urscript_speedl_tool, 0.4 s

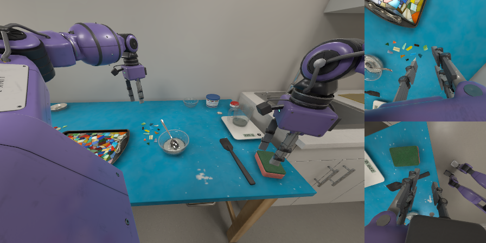R 277 282 246, 1 100 0, -43 0 -90, 40. L -234 266 614, 0 100 0, -64 0 77, 45. Camera 439, 0 57 82, 100 0 0

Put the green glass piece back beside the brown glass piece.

halt
